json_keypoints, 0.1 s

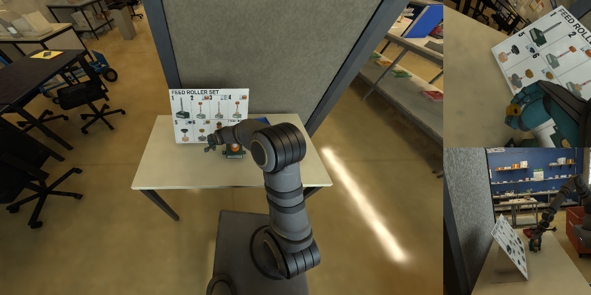R 498 262 880, -1 0 -100, 86 52 -1, 22, tips 12 23 104, 19 56 105, 5 58 105. Base. Camera 14 167 1510, 61 6 -79, 10 -100 0
{"arm": {"points": [498.5, 262.9, 999.9, 479.9, 251.8, 880.1, 515.5, 273.2, 879.8], "thumb": [11.7, 22.7, 104.4], "index": [19.3, 55.8, 104.9], "middle": [5.2, 57.9, 104.9]}, "base": [0.0, 0.0, 0.000]}

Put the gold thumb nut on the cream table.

{"arm": {"points": [498.4, 262.8, 964.3, 486.4, 255.5, 844.4, 509.1, 269.2, 844.3], "thumb": [12.6, 35.7, 101.1], "index": [18.5, 51.3, 103.7], "middle": [5.0, 50.7, 102.7]}, "base": [0.1, 0.1, 0.000]}
